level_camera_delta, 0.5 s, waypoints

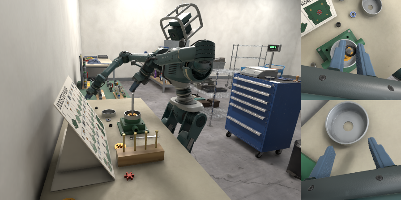R -481 452 1445, -57 81 14, 23 -1 97, 62. L -92 270 1091, -53 80 27, 46 0 89, 20. Base. Camera 523, 1 29 96, 100 -4 0

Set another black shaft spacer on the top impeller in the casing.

R457520507500500500548 L500530501500500499480 B500500500
